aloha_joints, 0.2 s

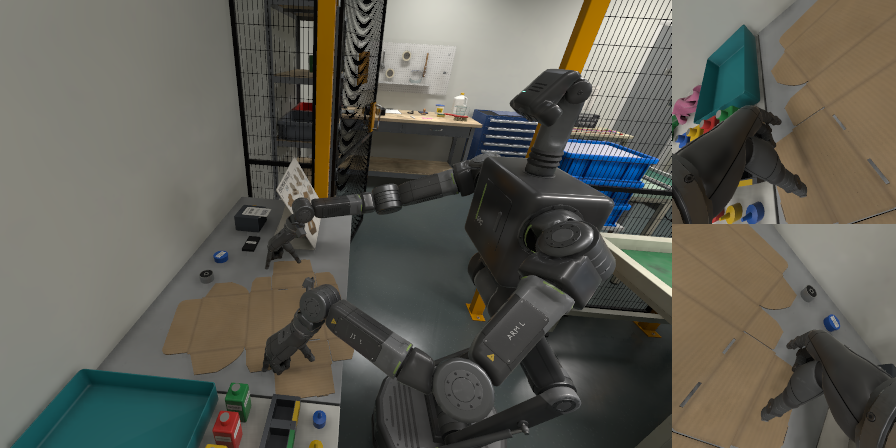R joints 62 12 -50 41 45 -59 6, 666 -155 844, -14 -3 -99, 96 25 -14, 72, tips 15 -12 123, 15 106 124, 6 43 75, -10 40 66, -21 39 60. L joints 46 32 -47 82 30 -78 48, 566 242 844, -14 -3 -99, -96 -25 15, 72, tips 15 12 123, 15 -106 124, 6 -43 75, -10 -41 66, -22 -39 60. Torso joints 340. Base. Camera 450 715 1523, 3 -87 -49, -100 -6 5
[0.798, 0.563, -0.815, 1.432, 0.521, -1.358, 0.836, 0.75, 0.015, 0.012, 0.123, 0.015, -0.106, 0.124, 0.006, -0.043, 0.075, -0.010, -0.041, 0.066, -0.022, -0.039, 0.060, 1.085, 0.208, -0.866, 0.710, 0.783, -1.033, 0.099, 0.75, 0.015, -0.012, 0.123, 0.015, 0.106, 0.124, 0.006, 0.043, 0.075, -0.010, 0.040, 0.066, -0.021, 0.039, 0.060, 0.340, 0.000, 0.000, 0.000]

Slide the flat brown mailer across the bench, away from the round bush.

[0.765, 0.549, -0.828, 1.391, 0.490, -1.293, 0.844, 0.74, 0.015, 0.012, 0.123, 0.015, -0.106, 0.124, 0.006, -0.043, 0.074, -0.010, -0.041, 0.066, -0.021, -0.039, 0.060, 1.068, 0.176, -0.866, 0.625, 0.780, -0.956, 0.064, 0.74, 0.015, -0.012, 0.123, 0.015, 0.106, 0.124, 0.006, 0.043, 0.074, -0.010, 0.040, 0.066, -0.021, 0.039, 0.060, 0.340, 0.000, 0.000, 0.000]
